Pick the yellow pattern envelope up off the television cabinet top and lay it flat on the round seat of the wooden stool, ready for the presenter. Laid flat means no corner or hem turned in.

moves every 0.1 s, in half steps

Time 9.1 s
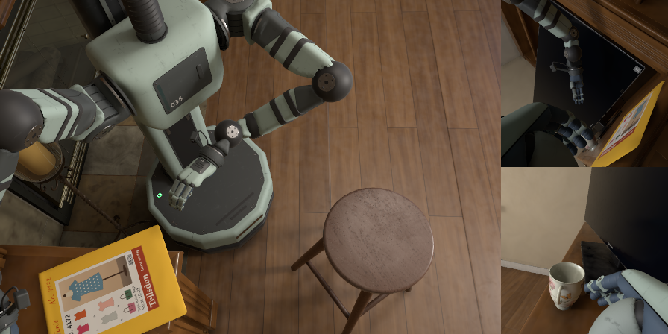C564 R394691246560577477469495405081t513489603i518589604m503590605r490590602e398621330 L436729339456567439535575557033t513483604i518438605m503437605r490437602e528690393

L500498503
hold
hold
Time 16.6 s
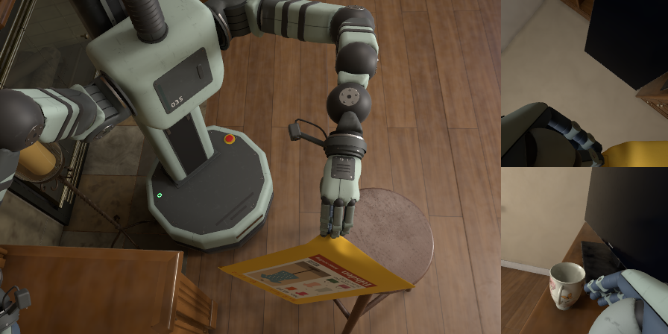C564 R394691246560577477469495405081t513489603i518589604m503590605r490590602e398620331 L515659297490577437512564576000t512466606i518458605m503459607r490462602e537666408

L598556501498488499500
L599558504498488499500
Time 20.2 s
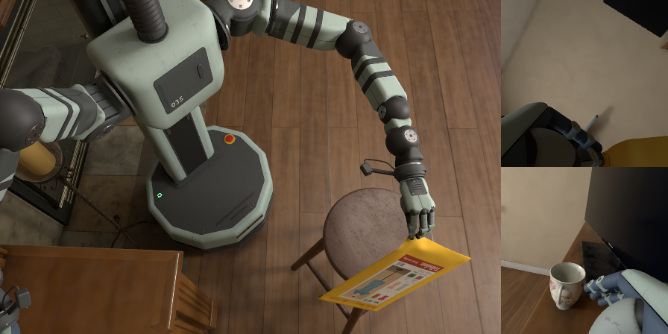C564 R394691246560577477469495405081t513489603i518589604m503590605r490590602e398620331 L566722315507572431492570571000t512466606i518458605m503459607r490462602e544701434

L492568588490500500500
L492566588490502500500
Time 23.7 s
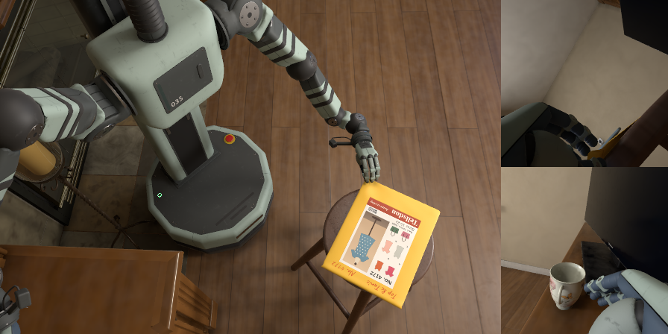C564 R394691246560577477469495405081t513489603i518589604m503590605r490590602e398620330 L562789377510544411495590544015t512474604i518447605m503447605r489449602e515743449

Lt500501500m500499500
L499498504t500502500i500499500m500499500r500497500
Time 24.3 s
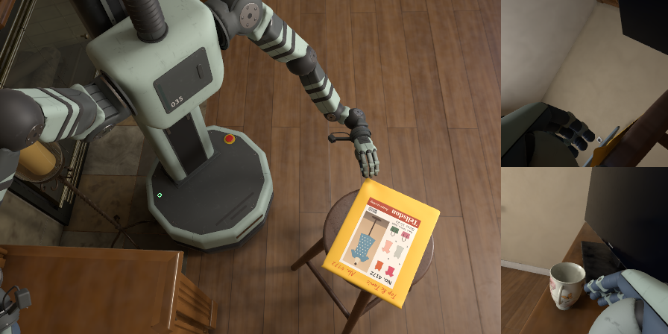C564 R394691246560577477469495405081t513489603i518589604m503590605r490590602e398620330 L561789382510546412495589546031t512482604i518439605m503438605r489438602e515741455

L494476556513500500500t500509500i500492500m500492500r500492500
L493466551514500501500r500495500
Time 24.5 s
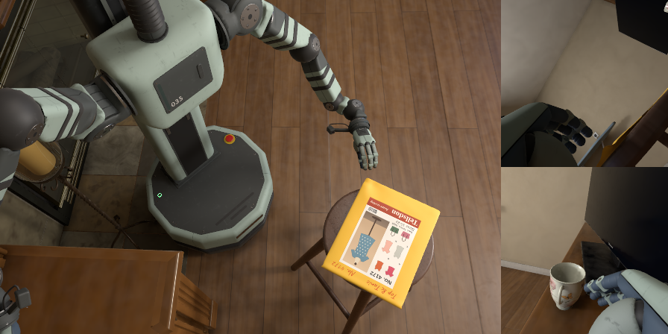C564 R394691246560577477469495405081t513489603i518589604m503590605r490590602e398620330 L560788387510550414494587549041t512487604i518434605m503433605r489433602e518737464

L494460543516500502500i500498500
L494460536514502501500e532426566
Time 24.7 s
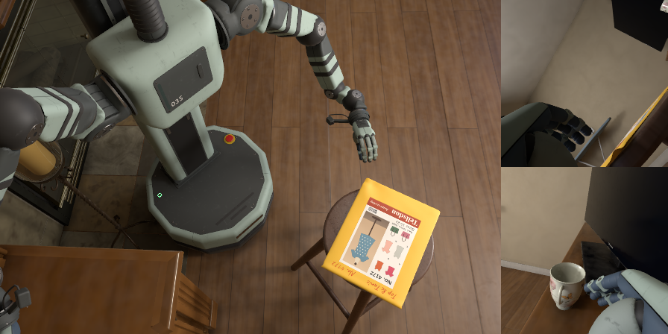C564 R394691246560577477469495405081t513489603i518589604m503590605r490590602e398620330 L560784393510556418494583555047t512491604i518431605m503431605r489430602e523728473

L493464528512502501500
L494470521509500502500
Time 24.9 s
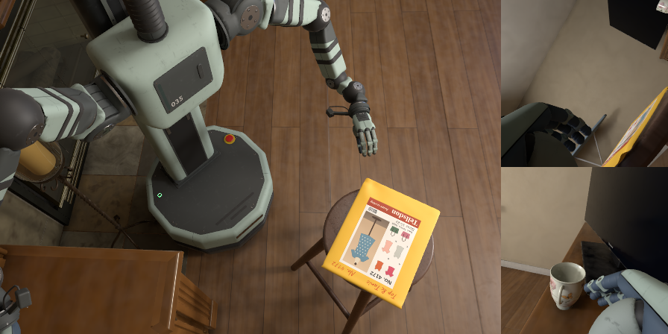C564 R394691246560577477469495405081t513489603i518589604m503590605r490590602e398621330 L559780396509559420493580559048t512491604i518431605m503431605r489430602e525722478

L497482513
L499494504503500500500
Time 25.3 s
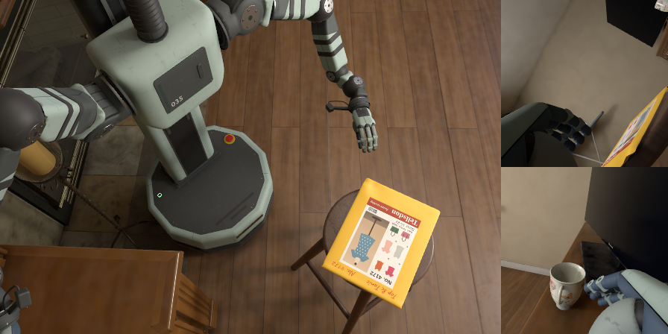C564 R394691246560577477469495405081t513489603i518589604m503590605r490590602e398621330 L559778398509562422493579561048t512491604i518431605m503431605r489430602e527717481

hold
L499498502
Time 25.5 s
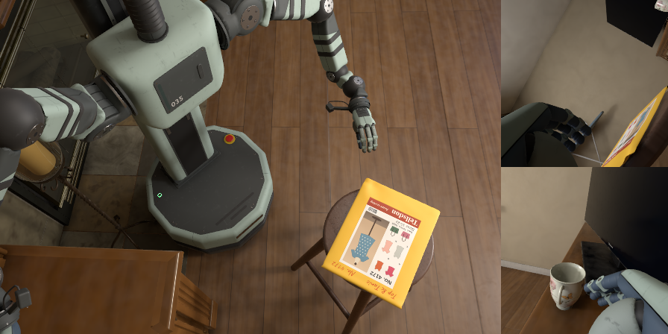C564 R394691246560577477469495405081t513489603i518589604m503590605r490590602e398621330 L559778398509562422493579561048t512491604i518431605m503431605r489430602e527717481

hold
hold
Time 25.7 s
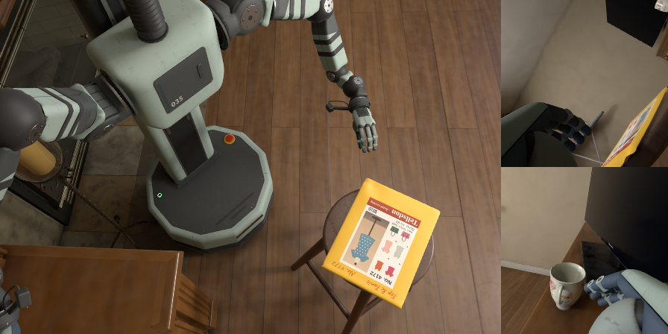C564 R394691246560577477469495405081t513489603i518589604m503590605r490590602e398621330 L559778398509562422493579561048t512491604i518431605m503431605r489430602e527717481

hold
hold
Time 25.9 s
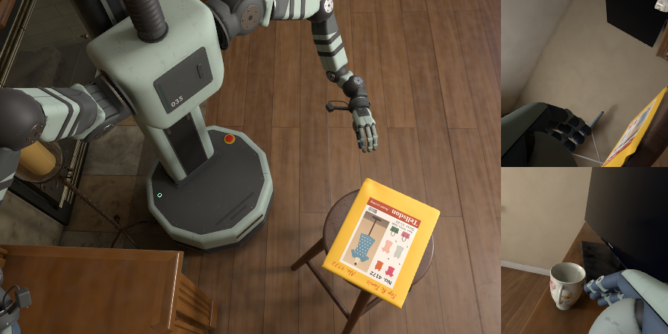C564 R394691246560577477469495405081t513489603i518589604m503590605r490590602e398621330 L559778398509562422493579561048t512491604i518431605m503431605r489430602e527717481

done
